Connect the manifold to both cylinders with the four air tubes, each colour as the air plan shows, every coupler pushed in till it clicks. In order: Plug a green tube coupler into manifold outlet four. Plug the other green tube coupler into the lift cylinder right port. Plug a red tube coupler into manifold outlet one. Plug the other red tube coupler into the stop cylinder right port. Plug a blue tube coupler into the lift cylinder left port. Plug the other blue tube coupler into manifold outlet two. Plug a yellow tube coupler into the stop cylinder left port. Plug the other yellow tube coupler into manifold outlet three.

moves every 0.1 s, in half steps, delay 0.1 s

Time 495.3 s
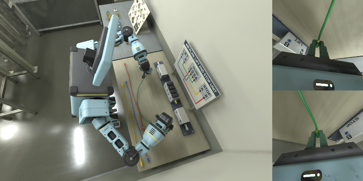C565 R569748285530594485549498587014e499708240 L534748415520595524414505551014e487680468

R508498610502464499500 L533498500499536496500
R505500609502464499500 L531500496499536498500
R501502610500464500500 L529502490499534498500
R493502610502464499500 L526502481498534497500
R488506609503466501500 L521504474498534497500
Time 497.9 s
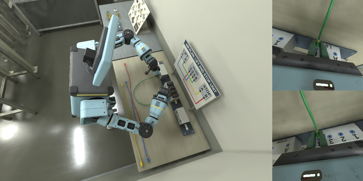C565 R577754350533594512474497596014e520714277 L559756411534594499474511596014e488687466

R511500502 L509500503
hold
hold
hold
R511500502 L511498502
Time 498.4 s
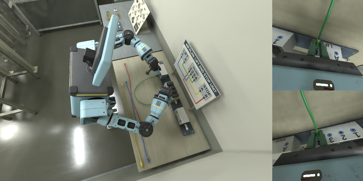C565 R578754350533594512474497596014e520713279 L561756411534594499474511596014e489687465

R517500503 L519498504
R522500505 L523498506
R525502505 L525498505
R525502505 L525500505
L519500504
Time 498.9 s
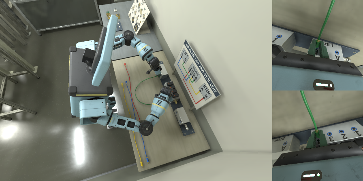C565 R580753351532594511474497596014e521713281 L562756411533594499474510596014e490688464

R513502501 L510500501
R507502500 L503500501
R503502501 L499500498
R499500498 L496498498
L496498498
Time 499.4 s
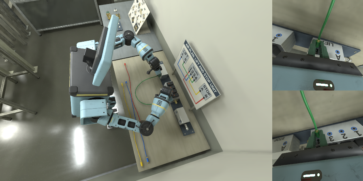C565 R580753351533594512474497596014e521713280 L563756412534594499474511596014e489688465

hold
hold
R499500498 L497500499
R497500499500500500514 L500500500500500500514
hold
hold
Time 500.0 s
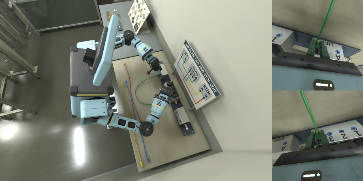C565 R580753351533594512473497596027e521713279 L563756412535594499474511596023e489688465

L500502500
R499498498 L498498501
R492484496 L491484501
R485468491500504500500 L481468503500496500500
R472466480500514500500 L463468513500488500500e485470522
